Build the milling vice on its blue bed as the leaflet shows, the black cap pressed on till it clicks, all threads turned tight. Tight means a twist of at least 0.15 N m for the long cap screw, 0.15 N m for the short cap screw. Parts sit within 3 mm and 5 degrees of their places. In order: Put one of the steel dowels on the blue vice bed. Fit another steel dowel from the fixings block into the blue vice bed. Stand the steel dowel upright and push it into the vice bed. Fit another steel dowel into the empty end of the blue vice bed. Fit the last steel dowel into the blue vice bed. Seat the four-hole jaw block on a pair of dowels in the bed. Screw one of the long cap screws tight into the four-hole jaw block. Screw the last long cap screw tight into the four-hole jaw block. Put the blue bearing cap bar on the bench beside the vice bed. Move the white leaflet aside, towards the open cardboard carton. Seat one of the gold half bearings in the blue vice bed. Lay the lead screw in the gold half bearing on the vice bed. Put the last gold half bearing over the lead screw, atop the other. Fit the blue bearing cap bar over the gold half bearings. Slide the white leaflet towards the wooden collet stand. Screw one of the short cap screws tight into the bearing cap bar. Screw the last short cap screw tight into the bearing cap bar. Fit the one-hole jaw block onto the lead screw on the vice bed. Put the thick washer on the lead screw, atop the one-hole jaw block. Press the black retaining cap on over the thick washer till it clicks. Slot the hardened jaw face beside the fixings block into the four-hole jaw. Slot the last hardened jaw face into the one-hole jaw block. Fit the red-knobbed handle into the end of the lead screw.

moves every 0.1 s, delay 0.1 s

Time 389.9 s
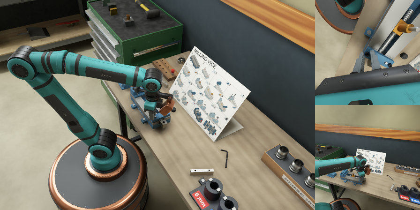C544 R496737473499600500520500598019

R499500500500428500500
R499499500500428500500
R500499499500428500500
R500499499500429500500
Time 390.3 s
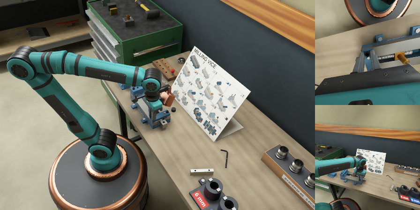C544 R496738473500600499442500581019

R500499499500429500500
R500500500500429500500
R500500500500429501500
R500500500500429501500
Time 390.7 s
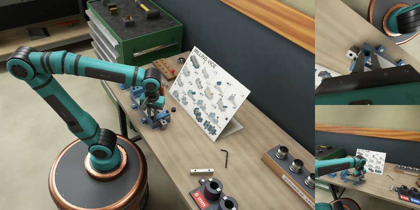C544 R496737473501600499401501513019

R500499499500428501500
R500499499500430500500
R500499499500447500500
R500499500500469500500
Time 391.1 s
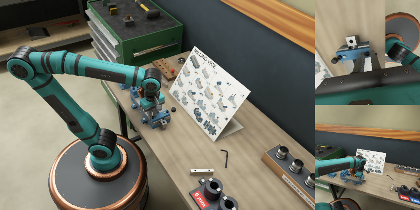C544 R496737473500600500423500436019

hold
hold
hold
R499500499
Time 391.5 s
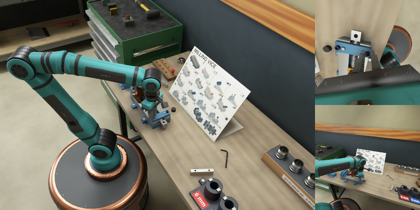C544 R496737473500600500443500418019

R499500499500502500482
R499500499500505500500
R500499500500515500500
R500499500500535500500
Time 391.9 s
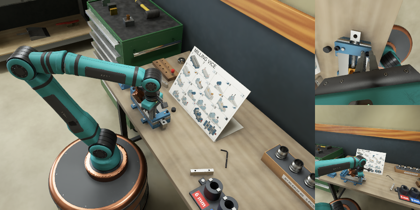C544 R496738473500600500440500420011

R500499500500553500500
R500499499500565500500
R500499499500569500500
R500499499500571500500
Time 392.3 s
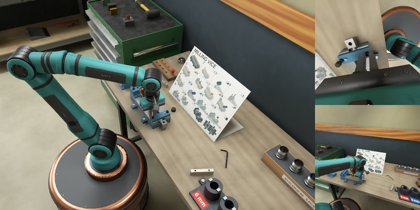C544 R496738473500600499406500466011

R499499499500571500500
R499499499500571500500
R499499499500571499500
R499499499500571500500
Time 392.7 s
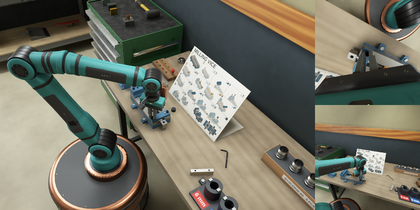C544 R496738473500600500411500545011

R499499500500571500500
R499499500500571500500
R499499500500571500500
R499499500500571500500
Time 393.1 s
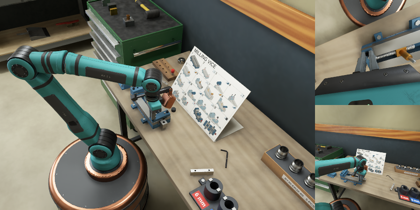C544 R496738473500600500472500596011

R499499500500571500500
R499499500500571500500
R499499500500571500500
R499499500500571500500
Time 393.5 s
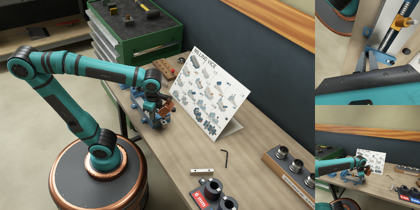C544 R496738473500600500551500586011

R499499500500571500500
R499499500500561500500
R499499500500540500500
hold
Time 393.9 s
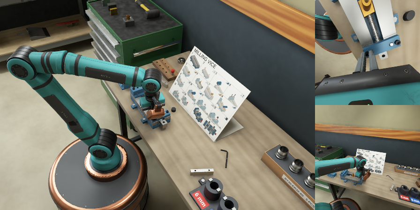C544 R496738473500600500596500527011

hold
hold
hold
R500499500500522500500
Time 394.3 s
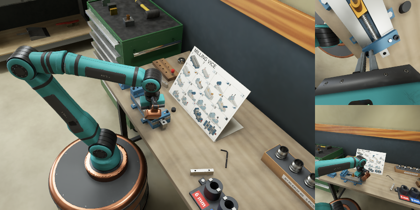C544 R496738473500600500599500517011

R500499500501545500500
R500499499501564500500
R500499499501568500500
R500499499500554500500
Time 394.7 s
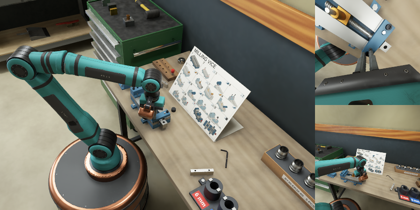C544 R496738473501600500595499469011

hold
R500499500500513500500
hold
hold
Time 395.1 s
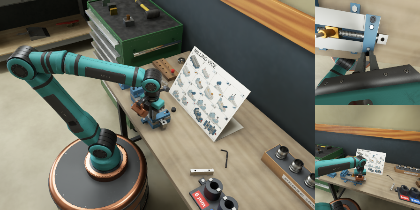C544 R496738473500600500577500436012

hold
R500499500500500500511
hold
hold
hold
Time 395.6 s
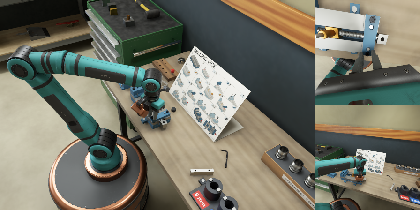C544 R496738473500600500577500436023

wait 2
R501489501
R502478505
R503467519
R504464534
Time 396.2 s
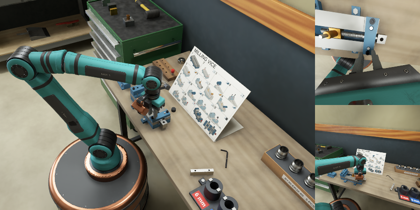C544 R497734474500600500577500436023

R502469549
R499478556
R494486560
R489491561501499500500
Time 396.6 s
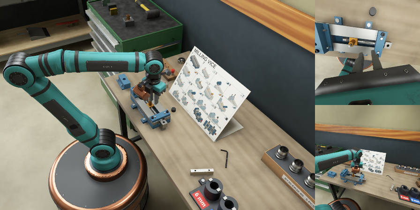C544 R497724490500600499577499436023

R485494562501498500533
R481497561501493500500
R478499560501487500500
R475501559501481501500
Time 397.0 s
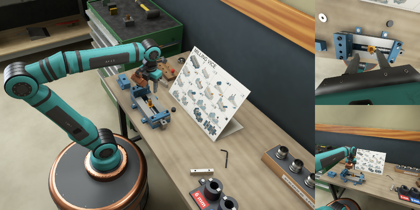C544 R493722510501600499579499439056

R471502558501475501500
R468504558501471501500
R463505556501467501500
R460507555501464501500
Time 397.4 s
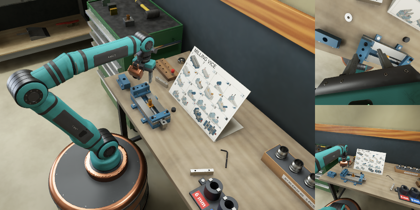C544 R484723529501600499593499463056

R456510552501462501500
R452514550501461501500
R449518546501461501500
R447525540501463501500
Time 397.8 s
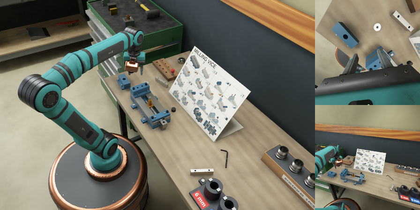C544 R470726547501600499600499505056

R449532533501466501500
R461534522501475501500
R476531512500485501500
R489521504500493500500
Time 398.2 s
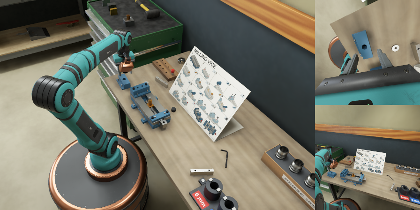C544 R455736557500600500592500540056

R495511501
hold
hold
hold
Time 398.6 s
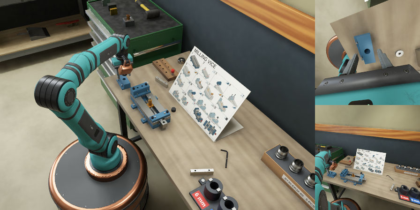C544 R453741558501600500590500543056

R500506500
R500512499
R499517499
R499518499
R499519499
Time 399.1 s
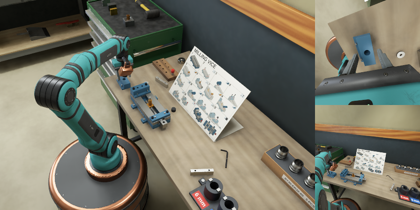C544 R453744558501600500590500543056

R499518500
R499514499
R499509500
hold
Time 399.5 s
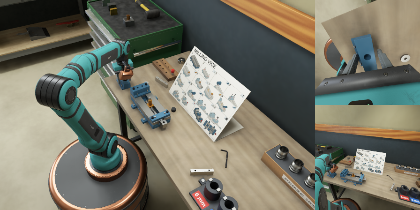C544 R453750558500600500590500543056

hold
hold
R500500499500500500460
R500499499500500500460
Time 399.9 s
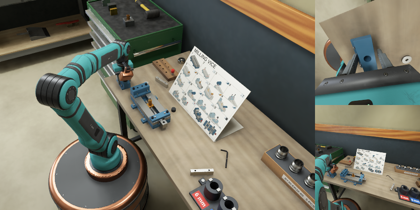C544 R453751558501600500590500543056

R500499500500500500460
R500499500500500500490
R499499500500500500490
R499499500500500500490
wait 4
R500490500
R501480499500501500500
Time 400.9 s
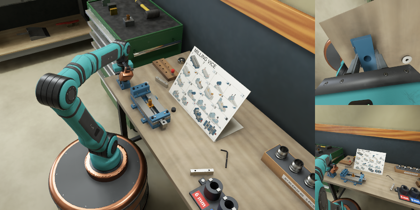C544 R453751558500600500590500543040

R504463496500506500500
R508449492500513500500
R519438483500522500500
R529436473500529500500
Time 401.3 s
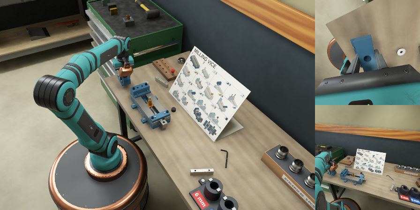C544 R455740556500600499594500535040

R538444463500535499500
R543455457500538499500
R544466453500539499500
R543474451500538500500
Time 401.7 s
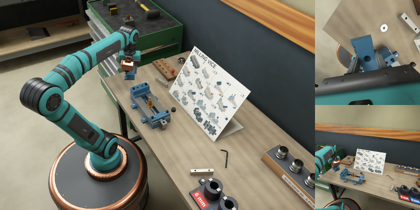C544 R467724545500600499600500497040

R541480450500537499500
R538485449500537499500
R536488449500536499500
R533491448500535500500
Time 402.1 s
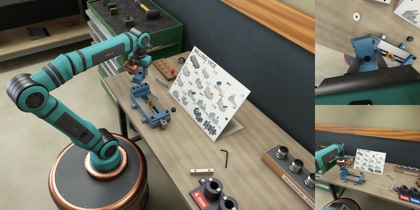C544 R481719528500600500590500456040

R530494446499534500500
R526498446499532500500
R519503449499530500500
R512509457500526499500
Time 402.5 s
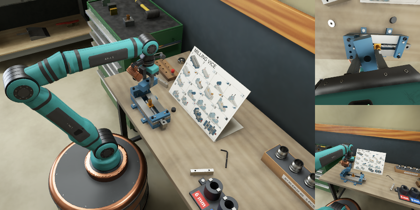C544 R491718511499600500567500426040

R505513471500518499500
R501514483500511499500
hold
hold
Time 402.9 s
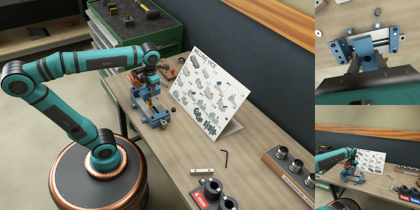C544 R493723501500600500550500414040

R500497499500501500500
hold
hold
R499502500
R499507500
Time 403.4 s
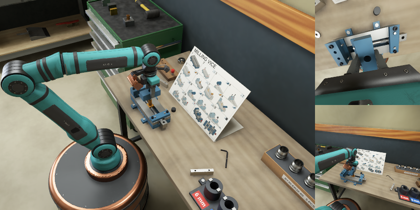C544 R493724501500600500549500413040

R499512500
R500513500
R500510500500500501500
R500507500
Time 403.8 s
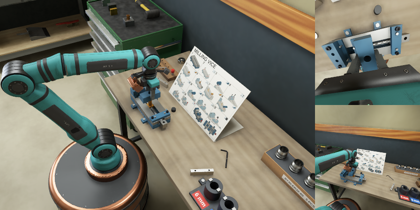C544 R493729501500600500549500413040

hold
R499499499
R499499499
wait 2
R498499499
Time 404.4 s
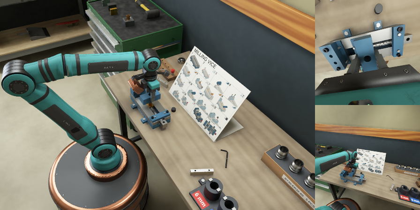C544 R493731501499600500549500413040

R497499498
R498499498
R500499498
R502497499
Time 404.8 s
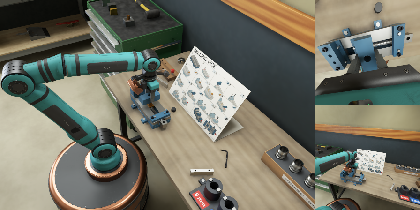C544 R492732501499600500549500413040

hold
R503495500
R502495501
R502495502
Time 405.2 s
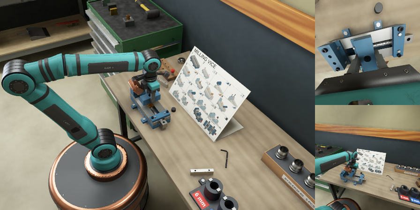C544 R493732501499600500549501413040

R500495502
R499495502
R498496502
R497496501
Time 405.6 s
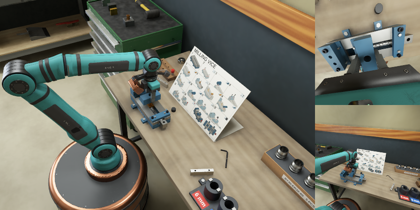C544 R493732501499600499549500413040

R497495500
R498495498
hold
R500496498
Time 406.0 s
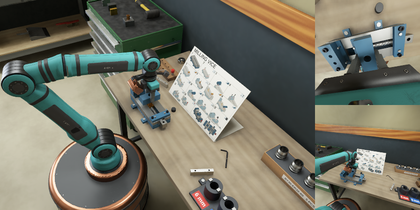C544 R492732501499600500549500413040

R501496499
hold
hold
hold
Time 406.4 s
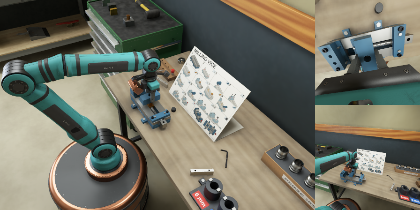C544 R493732501499600500549500413040

R500501500
R500505500
R499509501
R499510501
R499510500
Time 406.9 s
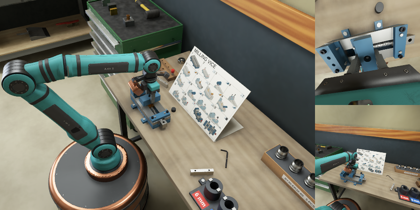C544 R493735501499600500549500413040

R499510500
R499507500
R499504500
hold
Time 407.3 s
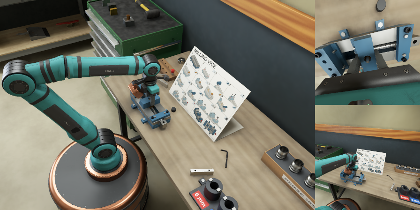C544 R493739501499600500549500413040

hold
hold
hold
R499500500500500500510
hold
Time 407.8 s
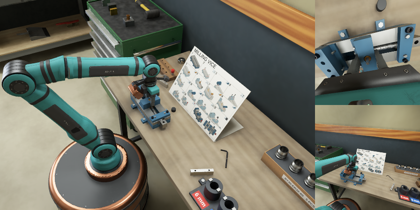C544 R493740501499600500549500413040

hold
R500500500
hold
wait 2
R500488499
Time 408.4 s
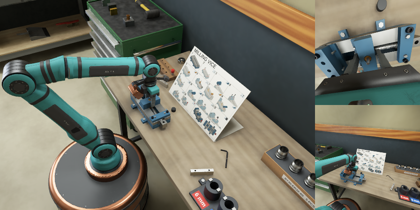C544 R493740502499600500549500413050

R500477500500499500500
R503467505500493500500
R506465513500484500500
R509470531500470500500
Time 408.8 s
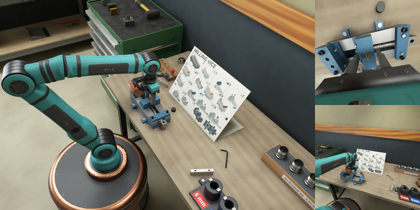C544 R493734502499600500551500414050

R508479549500457500500
R504489564500447500500
R498496571501442500496
R491502574501439500500
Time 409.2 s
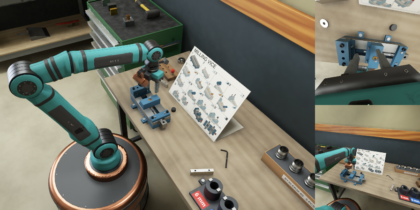C544 R496726515500600499582499442050

R486506575501437500500
R482513575501436500500
R479521572501436501500
R479532561501442501500
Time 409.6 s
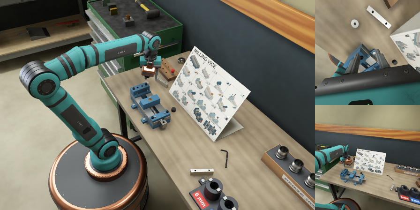C544 R493727540501600499600500510046

R480541546501450501500
R485543528501465500500
R491537513501479500500
R496525504501490500500
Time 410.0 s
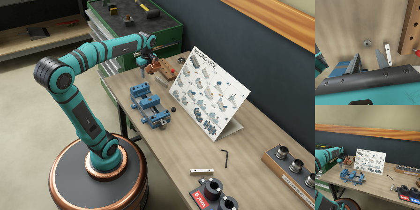C544 R487739557500600499577501564046

hold
hold
hold
hold
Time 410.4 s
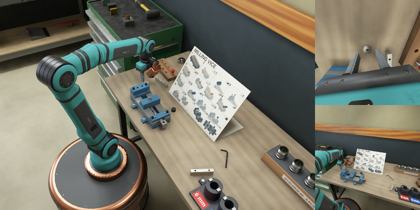C544 R486746558500600500571500571046

R500506500
R500513500
R500519500
R500520500
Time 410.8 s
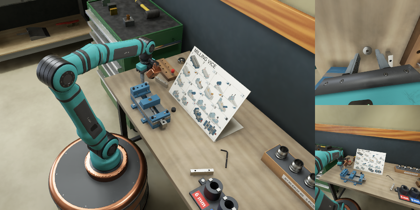C544 R486748559500600500571500571046

R499515500
R499510500
hold
hold
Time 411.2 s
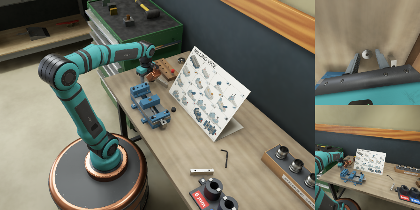C544 R486754559500600500571500571046

hold
R500499499500500500460
R500499499500500500460
R499499499500500500460
hold
